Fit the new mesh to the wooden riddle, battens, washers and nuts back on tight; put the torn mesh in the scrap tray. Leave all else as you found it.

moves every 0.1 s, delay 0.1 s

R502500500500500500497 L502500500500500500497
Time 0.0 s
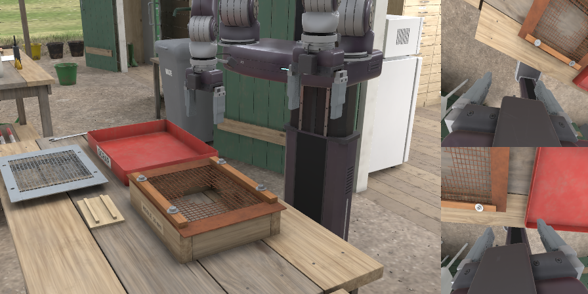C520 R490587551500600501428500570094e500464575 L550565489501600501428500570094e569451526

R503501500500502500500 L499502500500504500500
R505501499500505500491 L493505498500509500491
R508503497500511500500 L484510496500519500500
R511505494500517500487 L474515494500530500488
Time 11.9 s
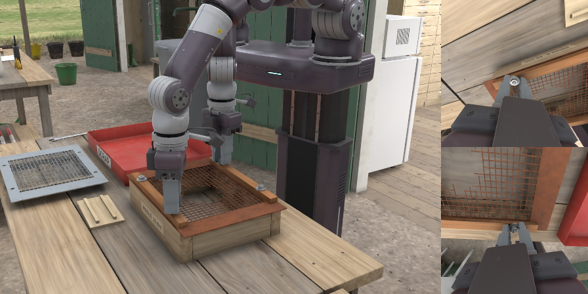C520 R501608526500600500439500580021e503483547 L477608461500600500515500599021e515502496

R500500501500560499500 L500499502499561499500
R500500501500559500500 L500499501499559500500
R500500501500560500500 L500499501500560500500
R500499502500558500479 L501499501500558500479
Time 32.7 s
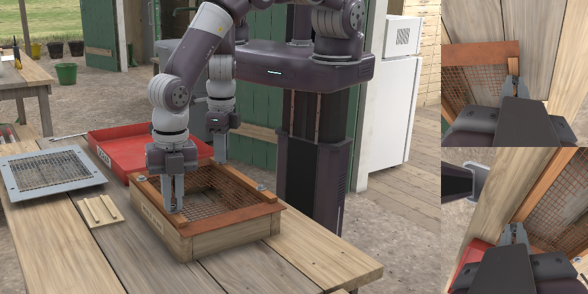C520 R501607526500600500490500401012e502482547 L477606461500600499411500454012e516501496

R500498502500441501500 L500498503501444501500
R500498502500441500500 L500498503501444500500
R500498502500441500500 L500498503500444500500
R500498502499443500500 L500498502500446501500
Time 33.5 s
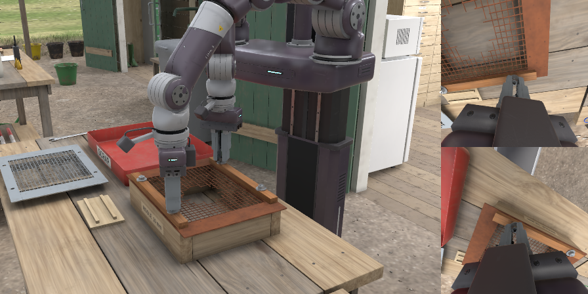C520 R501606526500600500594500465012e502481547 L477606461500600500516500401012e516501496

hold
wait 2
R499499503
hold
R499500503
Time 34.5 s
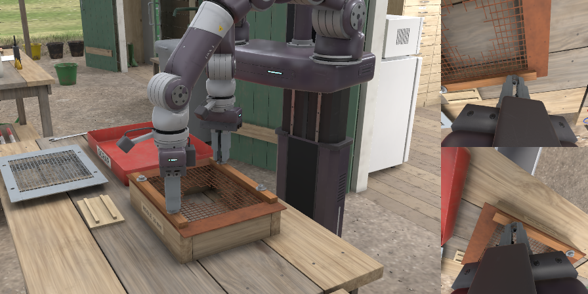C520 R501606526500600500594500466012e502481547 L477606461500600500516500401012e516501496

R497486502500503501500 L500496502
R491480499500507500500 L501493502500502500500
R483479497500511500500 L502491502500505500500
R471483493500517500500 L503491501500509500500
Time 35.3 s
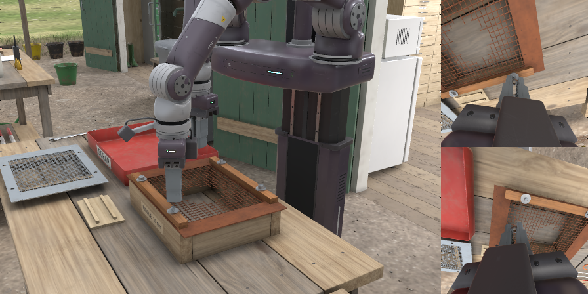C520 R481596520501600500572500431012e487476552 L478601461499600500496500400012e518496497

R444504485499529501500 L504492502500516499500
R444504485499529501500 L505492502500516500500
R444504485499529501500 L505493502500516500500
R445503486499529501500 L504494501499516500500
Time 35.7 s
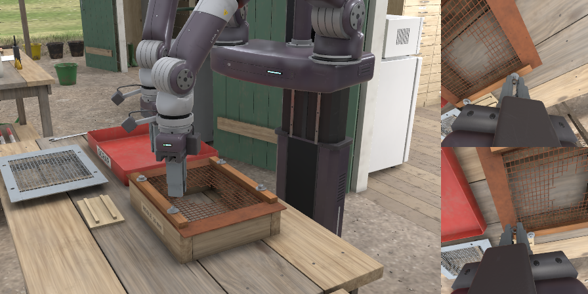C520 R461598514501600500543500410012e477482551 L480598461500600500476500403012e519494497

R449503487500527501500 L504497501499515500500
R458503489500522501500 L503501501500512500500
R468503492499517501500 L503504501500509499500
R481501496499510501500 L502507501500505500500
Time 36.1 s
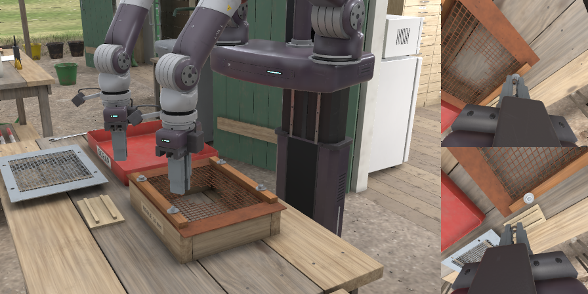C520 R440599508500600501506501400012e466491551 L481597461500600500456500410012e520492497

R492500499 L501507502500502500500
R498500501500501500500
R500500501500501500500
hold
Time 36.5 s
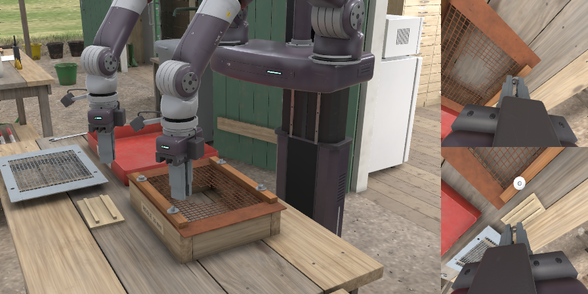C520 R434600507500600500497500400012e464495551 L482600461500600500451500413012e519494496

hold
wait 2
L500499503
L499499503
L499499503
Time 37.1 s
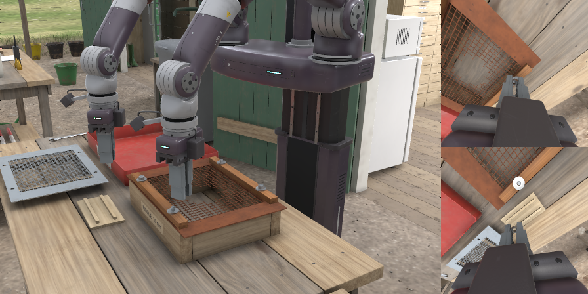C520 R434600507500600500496500400012e464495551 L481600461500600500452500413012e519494496

hold
hold
Le499502497
B506498500
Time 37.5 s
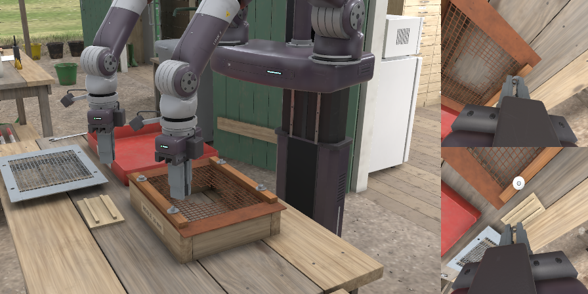C520 R434600507500600500496500400012e464495551 L481600461500600500452500413012e519494496

B518495500
B531492500
B542489500
B548488500
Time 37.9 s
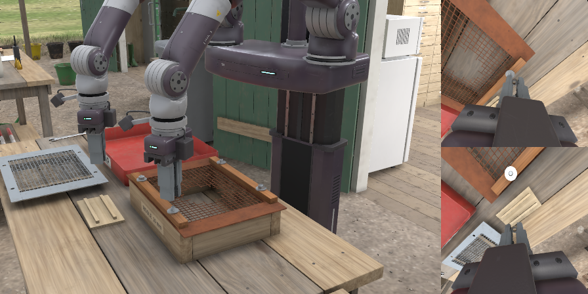C520 R427599502499600500496500400012e458495547 L474600457500600500452500413012e513494493

B548487500
B544488500
B535491500
B524495500
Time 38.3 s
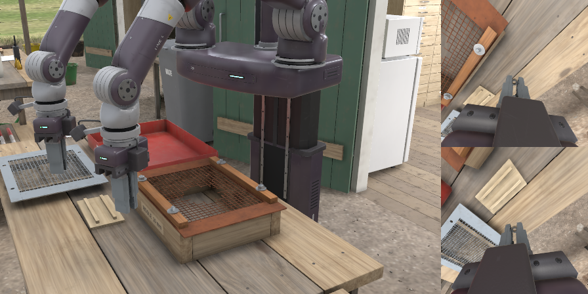C520 R408600492500600500496500400012e440495537 L455600447500600500452500413012e495494483

B511498500
hold
hold
hold
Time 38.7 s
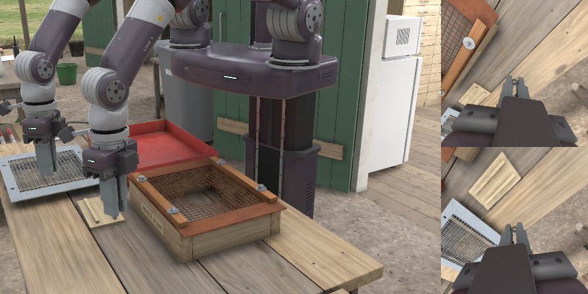C520 R405600490500600500496500400012e434496533 L452600445500600500452500412012e489495479

hold
hold
hold
hold
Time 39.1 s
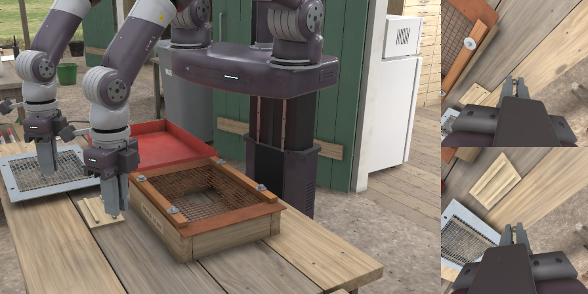C520 R406600490500600500496500400012e435496533 L452600445500600500452500413012e490495479

hold
hold
R499507500 L499507500
R499515500 L499515500
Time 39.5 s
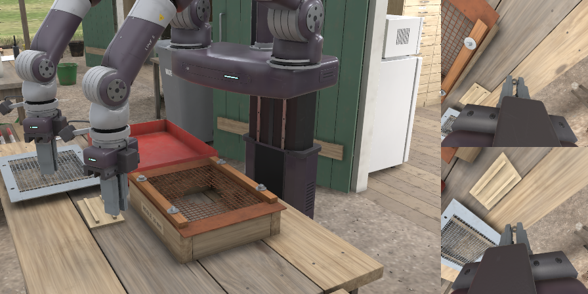C520 R406601490500600500496500400012e434497533 L452601445500600500452500413012e489496479

R499529500 L500528500
R499540499 L500539499
R500549499 L500549499
R500551498 L500550498
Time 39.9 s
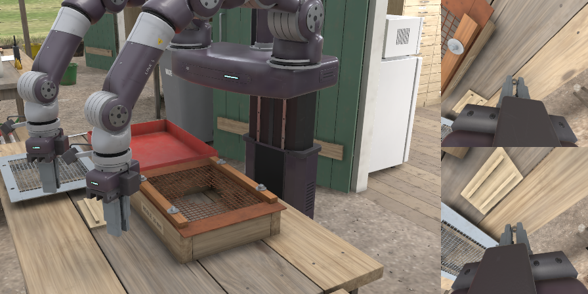C520 R406616490500600501496501400012e433510531 L453616444501600501452501413012e487509477

R499543499 L500542499
R499532500 L501532500
R499518500 L500518500
R500509501499500500514 L499508501499500500514
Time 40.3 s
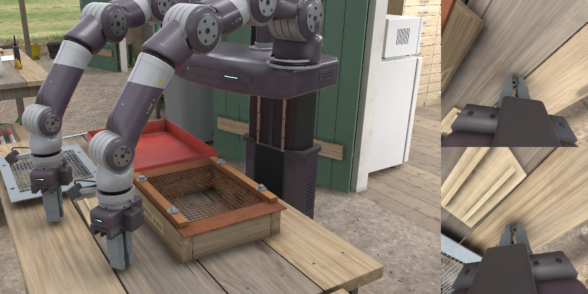C520 R406630489500600500496500400012e433524530 L453630444500600500452500413012e487521476

L499502501
R499501501500500500500 L500501501500500500500
hold
hold
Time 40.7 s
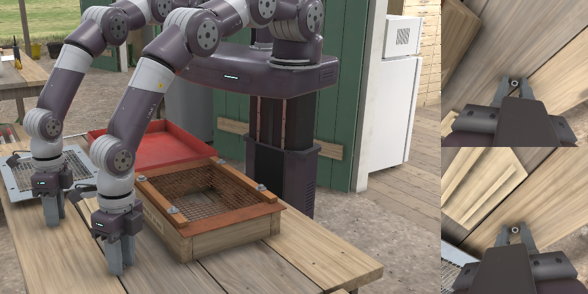C520 R406631489500600500496500400026e433524530 L453630444500600500452500412026e487522476

L499500501
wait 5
R499501500 L499500500
L498501499
R499500500
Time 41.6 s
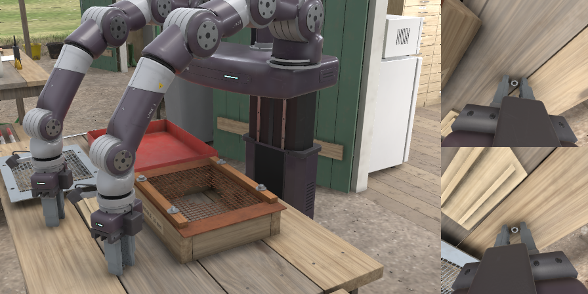C520 R406631489500600500496500400026e433525530 L453631444500600500452500412026e487522476

L499500500
hold
hold
R500494501500501500500
R500486501500502500500
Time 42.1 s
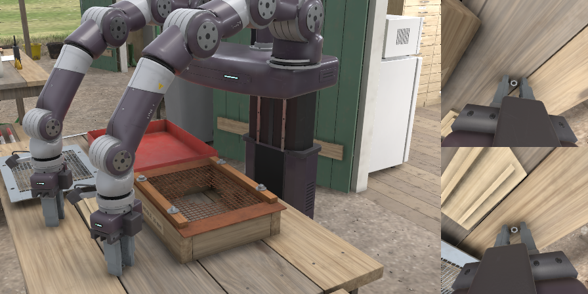C520 R406630489500600500496500400026e433524530 L453631443500600500452500412026e487522476

R499473500500504500500
R500463500500506500500
R505457502500508500500 L499498500500502500500
R513457505500511499500 L499494500500503500500
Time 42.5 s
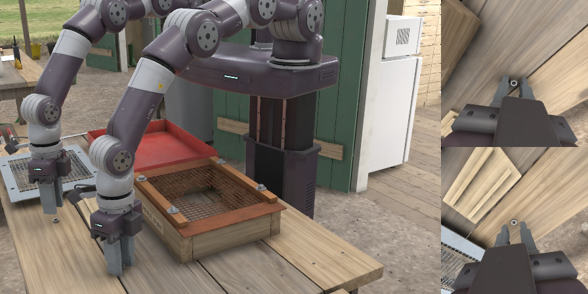C520 R406620489499600500491500400026e433514530 L453631443500600500452500412026e487522476

R524464508500514499500 L498488500500506500500
R536475511501517499508 L497484501500508500508
R547484513501519499500 L497479501500511500500
R553491515500520499500 L497476500500512500500
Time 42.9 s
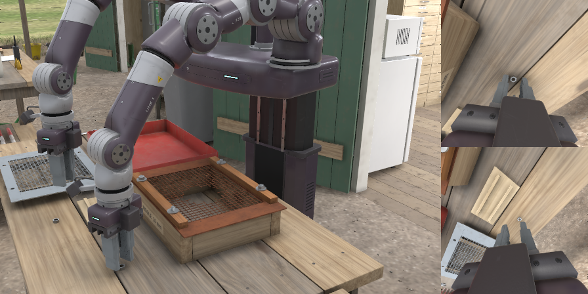C520 R415606491499600499472499404034e439496532 L452626443500600500445500417034e487519476

R556494516500521499500 L496475500500513500500
R557494516500522499500 L496475500500513500500
R557494516501522499500 L497475500500513500500
R557494516501521498500 L496475499500513499500
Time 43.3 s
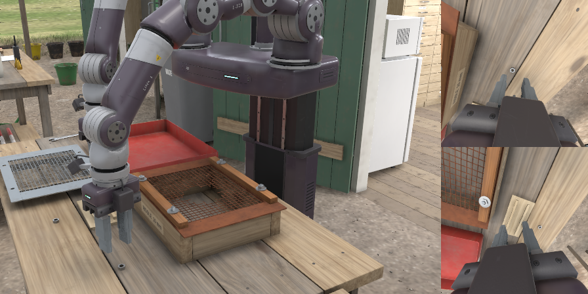C520 R438602498499600499445499417034e451485532 L451616443500600500430500428034e487510476

R556495516500521498500 L496475499500513499500
R554496515500521499500 L496476500500512500500
R547498513500518499500 L497479500500511500500
R539501511500515499500 L497483500500509500500
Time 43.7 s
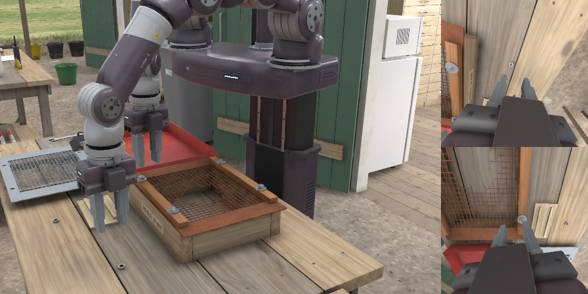C520 R461599504499600500422499437034e466478533 L450606443500600500418500443034e488502478

R526503507500510498500 L497489500500506500500
R514504504500506499500 L498494500500503499500
R505503502
R501502501
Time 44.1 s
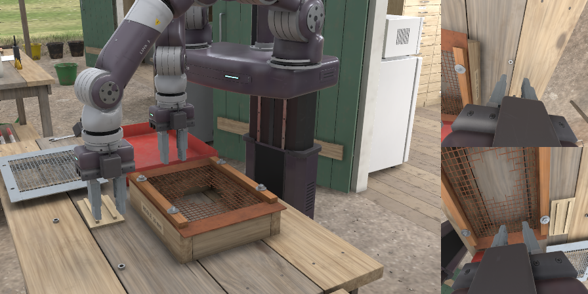C520 R473600507499600500413499451034e474478533 L449600443500600500413500451034e488498478

L499501500500500500500
hold
hold
hold
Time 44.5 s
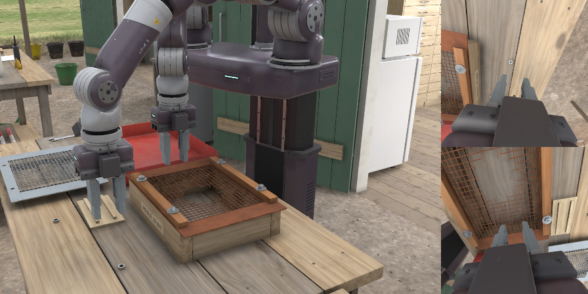C520 R474600507499600500413499451034e474478533 L449600442500600500413500451034e488498478

hold
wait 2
B496501500
B485504500
B470508500
